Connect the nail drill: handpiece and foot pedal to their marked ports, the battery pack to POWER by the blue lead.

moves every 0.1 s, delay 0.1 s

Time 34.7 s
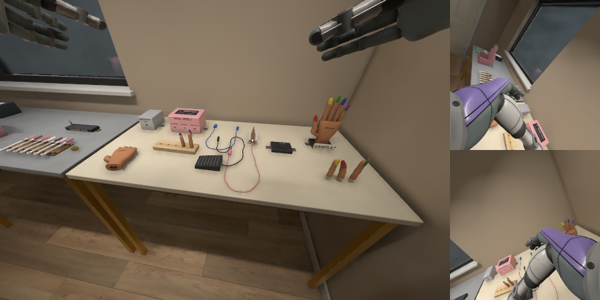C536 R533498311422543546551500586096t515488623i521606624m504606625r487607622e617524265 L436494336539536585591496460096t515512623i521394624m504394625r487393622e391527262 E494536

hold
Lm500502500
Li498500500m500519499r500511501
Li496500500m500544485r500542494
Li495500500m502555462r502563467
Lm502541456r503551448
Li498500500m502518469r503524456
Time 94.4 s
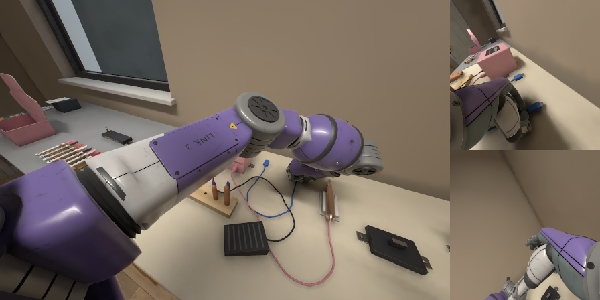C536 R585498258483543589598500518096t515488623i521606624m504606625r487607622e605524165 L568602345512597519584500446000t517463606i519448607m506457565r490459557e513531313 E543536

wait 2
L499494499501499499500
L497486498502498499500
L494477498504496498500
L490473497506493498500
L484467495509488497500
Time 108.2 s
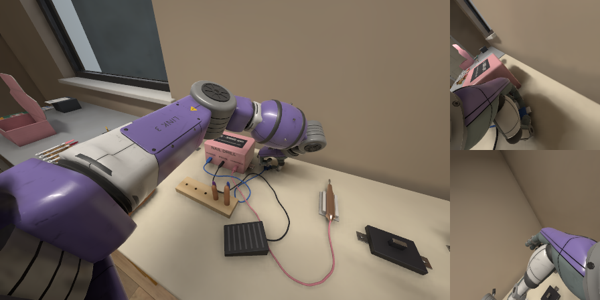C536 R585498258483543589598500518096t515488623i521606624m504606625r487607622e605524165 L545601361504600504576500435010t518472607i518437608m507456568r490458560e493529327 E543536

Li499497500m500500505r500501505
hold
Lm500500503r500501503
hold
L500500500501500500500i500501500r500500501
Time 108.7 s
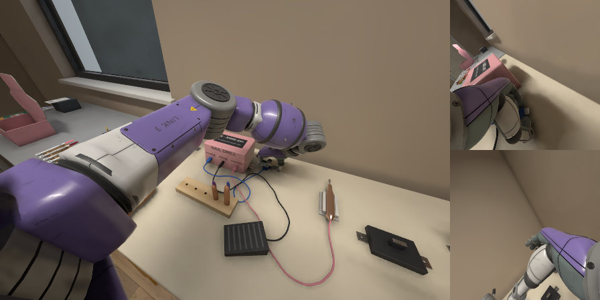C536 R585498258483543589598500518096t515488623i521606624m504606625r487607622e605524165 L545601361504600504576500435015t517474607i517432608m507456573r490460565e493529327 E543536

L498500498502499498500
L495500494504498497500
L493500491506498495500
L492500491507498494500
L493501491506498495500
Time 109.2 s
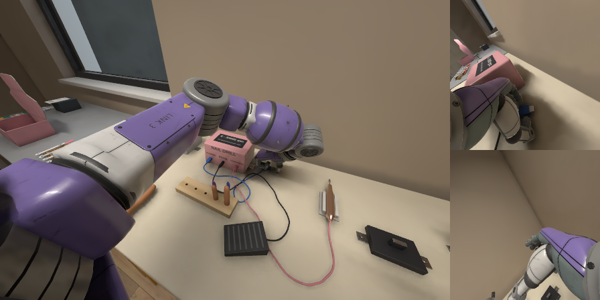C536 R585498258483543589598500518096t515488623i521606624m504606625r487607622e605524165 L543601358509599511578500437014t517474607i517433608m507456574r490460566e489528328 E543536

L493501492505498496500
L495502495503499498500
L496503497501500499500
hold
hold
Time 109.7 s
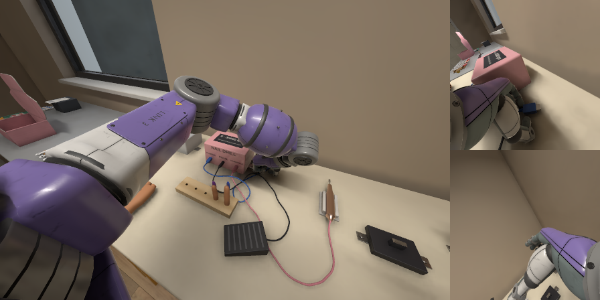C536 R585498258483543589598500518096t515488623i521606624m504606625r487607622e605524165 L540602356514597518579500438014t518474606i517433608m507456574r490460566e485527330 E543536

Lt499500500i500499500
hold
L499502500500501500500i500500501
L498501500500506501500t499497499i500503499m500500499
L496500499499513501500t500494498i501506498m500500497r500500497
L494500498499516501500t500492498i501508497
L494500499499515501500t500501501i500499501m500500501r500500501
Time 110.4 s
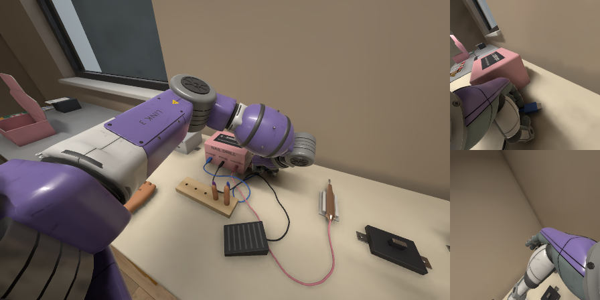C536 R585498258483543589598500518096t515488623i521606624m504606625r487607622e604524165 L539602355515598516573500431010t517471605i518435607m507456573r490459565e482526331 E543536

L497501500500509501500i499496502
L500501500500503500500
Lt500503501
hold
L500500500t500498501i500503501
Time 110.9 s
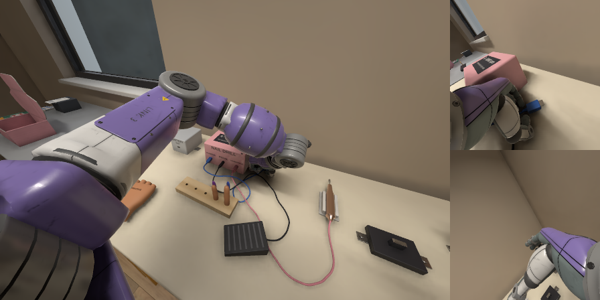C536 R585498258483543589598500518096t515488623i521606624m504606625r487607622e605524165 L538602355516598513562500422011t517471606i517435607m507456574r490460566e477525332 E543536

Lt500496501i500504501
L499501501i501505500
Lt500497500i501505500
Lt500498500i501505500
Lt500498500i500505500
Lt500498500i500505500
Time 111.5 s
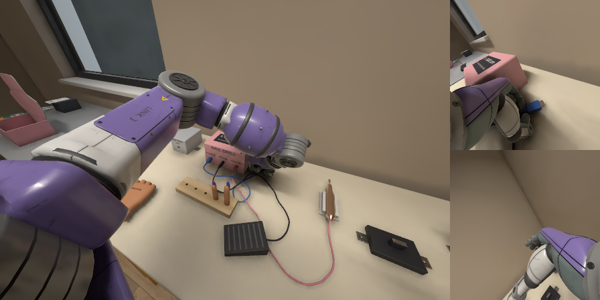C536 R585498258483543589598500518096t515488623i521606624m504606625r487607622e605524165 L538602355517598513562500422003t518467606i519441608m507456574r490460566e477525332 E543536

Lt500497500i501505500
Lt500497500i501505500
Lt500497500
Lt501495497i501506496r500500499
Lt502486492i503514491m500500497r500500497
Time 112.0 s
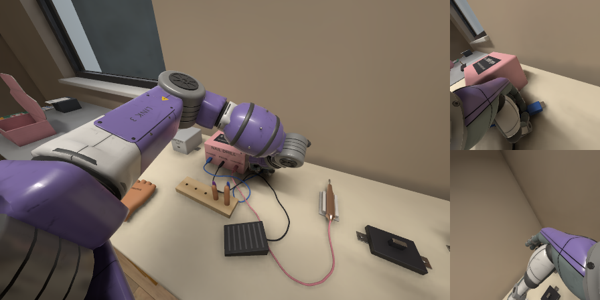C536 R585498258483543589598500518096t515488623i521606624m504606625r487607622e605524165 L537602355516598513562500422000t518464607i519447609m507456574r490459566e477525332 E543536

Lt503479486i505520484
Lt502481488i504518487m500500497r500500497
Lt502485492i503514491m500500497r500500497
L501499500t501489494i502510494m500500497
L501493499501499499500t501488494m500500497r500500497
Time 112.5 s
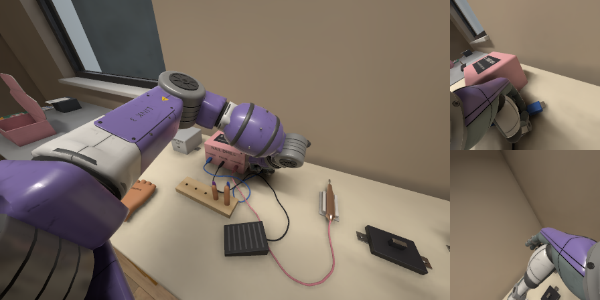C536 R585498258483543589598500518096t515488623i521606624m504606625r487607622e605524165 L537602355516598513562500422000t518463606i519449607m507456570r490459562e477525332 E543536

L500484497503498498500t501489494i502510494m500500497
L499475495504496496500m500500497r500499497
L497470493505494494500m500500497r500499497
L494467490507491493500m500500497
L491468488509489493500t502487493i503512493m500499498r500499498
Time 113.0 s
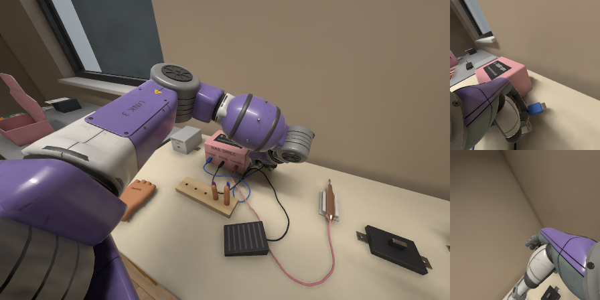C536 R585498258483543589598500518096t515488623i521606624m504606625r487607622e605524165 L537592353521596519567500425000t517463606i519449607m507456565r490459558e474521332 E543536

L489472486510488492500t502485491i503513491
L486475484511487492500t502482489i503515489r500499499e496486498
L483480486510486493500t503480487i504517487e500482496
L480483488510485493500t503478485i504519485e499482496
L476486492509484494500t504477484i505520484e498481495
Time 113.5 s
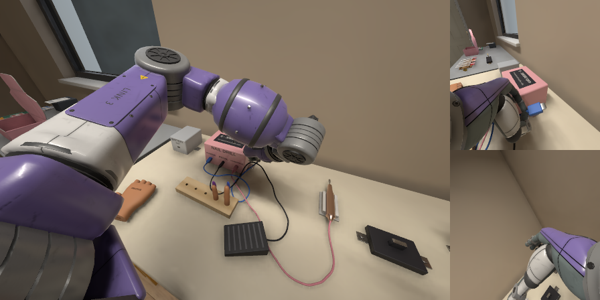C536 R585498258483543589598500518096t515488623i521606624m504606625r487607622e605524165 L531577347528586542582501443000t517463607i519449607m507455563r490457555e472514331 E543536

L471489497508483496500e494487497
L467493504506483497500t503480487i504517487e487496500
L462497510504482498500t503482489i504515489r500500501
L456499514503483499500t502485492i503513492
L453502517502485500500t502489494i502510494
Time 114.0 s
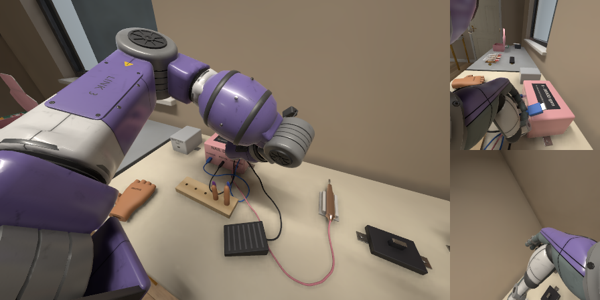C536 R585498258483543589598500518096t515488623i521606624m504606625r487607622e604524165 L514571347519577561596500471000t517463607i519449607m507455563r490457556e465509330 E543536

L451504518501488500500t501492496i501507496m500500501
L451506518500491500500t502491495r500500501
L449507518499494501500t501490495i501508495
L452508516498497501500t501489494i499509494
L456508515498499500500t501490495i499508495e450523487
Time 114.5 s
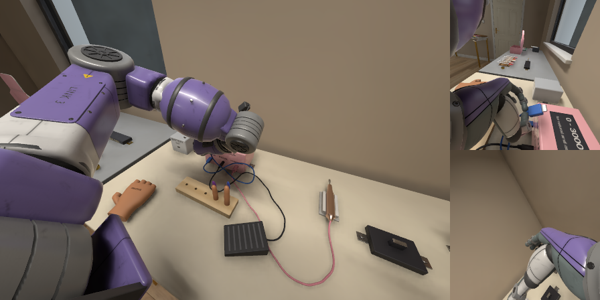C536 R585498258483543589598500519096t515488623i521606624m504606625r487607622e605524165 L487574357506576564600500491000t517464607i521449608m507455564r490457557e442515329 E543536

L463507512498501500500t502494497i501505497m500500501r500501501e455525485
L469506510m500501503r500501502e466522486
L477504507499500501500m500501503r500501503e476518489
L489502504t501494497i499505497m500501503e489508494
L497501502500500500500
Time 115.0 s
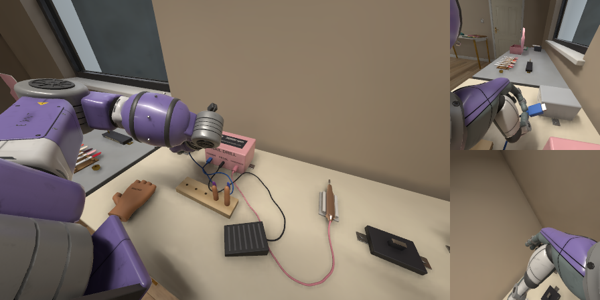C536 R585498258483543589598500518096t515488623i521606624m504606625r487607622e605524164 L468578363506579561600500491000t517464607i521449608m507456567r490458559e420527322 E543536

Lt501493496i500506496
hold
L498500500500501500500t502491495i502508495m500499499r500500499
L493503501498502501500
L486506503497504501500t502490495i502509494m500499498r500500498
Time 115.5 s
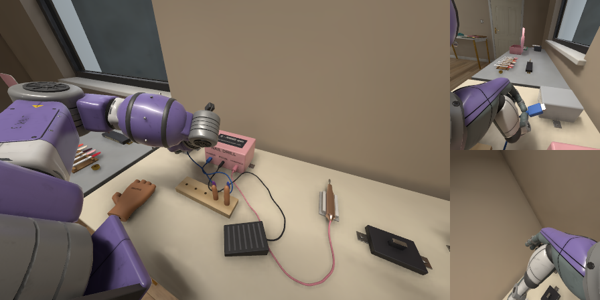C536 R585498258483543589598500518096t515488623i521606624m504606625r487607622e605524165 L466577364506579561600500490000t516464607i519449608m507456568r490458560e418527321 E543536

L480508505495506501500
L474511505493508501500t502489494i502510494m500500498r500499498
L470514507492509501500
L468517509491509501500t502488494i502511493m500500498
L470519509490508501500e478507477
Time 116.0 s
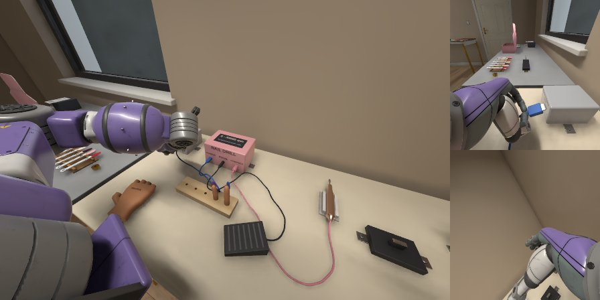C536 R585498258483543589598500519096t515488623i521606624m504606625r487607622e605524165 L455583366511585551598500478000t516464607i519449608m507456565r490458557e406535311 E543536

L474520509490507500500t503487493i502511492m500500498r500499499e484500482
L481518507491506500500t503486492i502512491
L487516506493504500500t503485492i503513491r500500499
L491513505495502500500
L495509504496501500500t502488493i502511492
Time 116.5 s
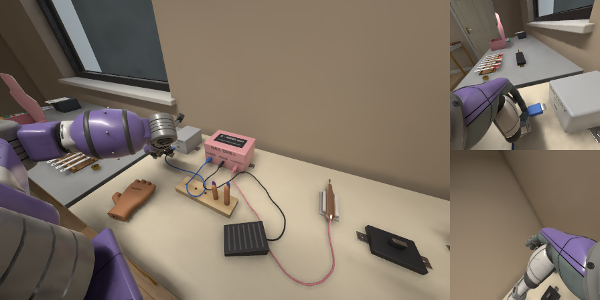C536 R585498258483543589598500518096t515488623i521606624m504606625r487607622e605524165 L443593370516593534594496467000t516463607i519449608m507456563r490457556e398537303 E543536

L498504502
hold
Lt503487493
hold
L500500500499500500500
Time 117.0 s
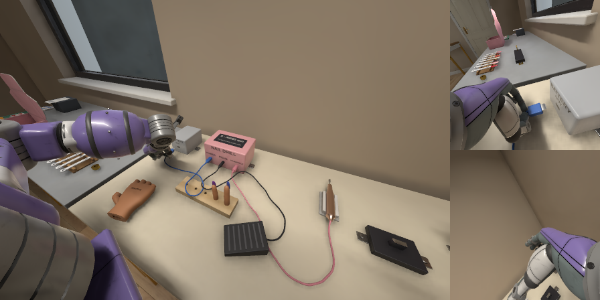C536 R585498258483543589598500518096t515488623i521606624m504606625r487607622e605524165 L441595371516594530594495466000t516463607i520449608m507456563r490457556e398537303 E543536

L501500501497500501500
L502499502496499503500
L503498503494498505500
L503498503492497505500
L504499503491497506500
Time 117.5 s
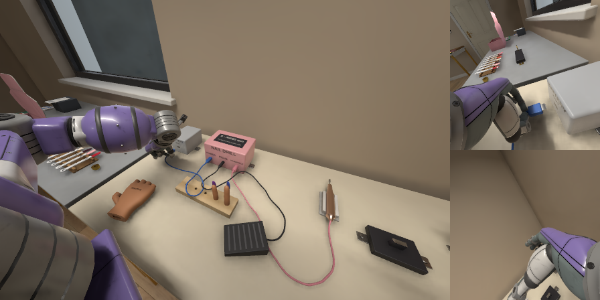C536 R585498258483543589598500518096t515488623i521606624m504606625r487607622e605524165 L442595371511597523595497468000t516463607i520449608m507456563r490457556e401536307 E543536

L504499503491497506500
L503499504492498505500
L502499504494499504500
L502499504497499503500
L503500504
